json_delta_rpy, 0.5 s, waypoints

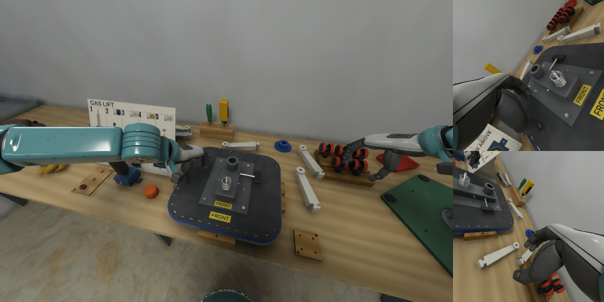R 440 -375 1012, 0 0 -100, 92 39 0, 54, tips 15 12 124, 24 81 126, 7 82 125. L 469 102 945, 0 -1 -100, -85 53 -1, 66, tips 15 -6 125, 24 -88 126, 6 -88 126. Base. Camera 161 1 1340, 72 1 -69, 1 -100 0

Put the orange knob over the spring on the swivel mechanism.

{"right": {"position": {"x": 0.1, "y": -0.3, "z": -0.2}, "thumb": {"thumb_x": 0.5, "thumb_y": -0.4, "thumb_z": 0.0}, "index": {"index_x": 0.0, "index_y": -0.1, "index_z": 0.0}, "middle": {"middle_x": 0.0, "middle_y": 0.1, "middle_z": 0.0}}, "left": {"position": {"x": 16.4, "y": 176.4, "z": -57.0}, "rotation": {"roll": 0.4, "pitch": 0.3, "yaw": 21.9}, "grip": 0.76, "thumb": {"thumb_x": 0.1, "thumb_y": 3.8, "thumb_z": -0.1}, "index": {"index_x": 0.0, "index_y": -2.5, "index_z": -0.1}, "middle": {"middle_x": 0.0, "middle_y": -2.6, "middle_z": -0.1}}, "base": {"forward": 0.0, "left": -0.1, "turn_left": 0.0}}
